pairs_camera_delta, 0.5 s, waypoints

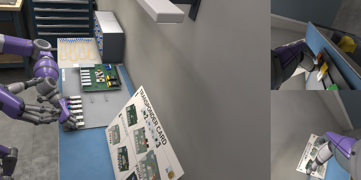R -240 16 589, 68 -13 72, 53 76 -37, 96, tips 15 -12 123, 21 106 124, 4 106 125, -13 107 122. L -285 163 1028, 53 55 64, -26 -62 74, 7, tips 15 -31 125, 15 -62 126, 6 -43 74, -10 -40 66. Base. Camera 815, 11 -78 -61

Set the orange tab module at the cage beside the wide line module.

R: position x=+0 y=+0 z=-1 rotation rx=+0.0 ry=+0.0 rz=+0.1 | L: position x=+2 y=-13 z=-10 grip=-7 thumb thumb_x=+1 thumb_y=-15 thumb_z=-5 index index_x=+2 index_y=+15 index_z=-6 middle middle_x=+0 middle_y=+0 middle_z=-5 ring ring_x=+0 ring_y=+0 ring_z=-5 | base forward=+0 left=+0 turn_left=+0.0
